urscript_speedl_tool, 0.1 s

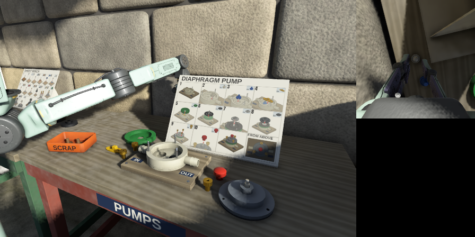R 63 298 964, 24 95 -19, -63 0 -78, 29. Base. Camera 372, 0 33 95, 100 1 0

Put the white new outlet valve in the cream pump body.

speedl(in_tool([0.001, 0.001, 0.095, 0.00, 0.00, 0.00]), a=5)
rq_move(194)
set_base([0.000, 0.000, 0.00])
